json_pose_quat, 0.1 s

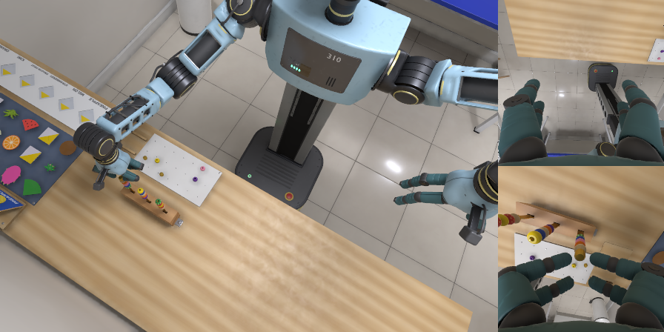R 571 -369 172, 0 0 -100, 26 -97 0, 20, tips 19 -18 108, 19 18 109, -19 17 109, -19 -17 109. L 404 341 518, 0 0 -100, 0 -100 0, 112, tips 19 66 131, 19 -66 131, -19 -66 131, -19 66 131. Base. Camera 716 68 1078, -36 -12 -93, -47 88 6
{"right": {"position": [0.571, -0.369, 0.172], "rotation": [0.001, 0.991, 0.132, -0.001], "gripper": 0.020, "thumb": [0.019, -0.018, 0.108], "index": [0.019, 0.018, 0.109], "middle": [-0.019, 0.017, 0.109], "ring": [-0.019, -0.017, 0.109]}, "left": {"position": [0.404, 0.341, 0.518], "rotation": [0.001, 1.000, 0.001, -0.001], "gripper": 0.112, "thumb": [0.019, 0.066, 0.131], "index": [0.019, -0.066, 0.131], "middle": [-0.019, -0.066, 0.131], "ring": [-0.019, 0.066, 0.131]}, "base": [0.000, 0.000, 0.000]}

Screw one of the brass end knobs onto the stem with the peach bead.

{"right": {"position": [0.577, -0.379, 0.173], "rotation": [-0.004, 0.906, 0.424, 0.001]}}
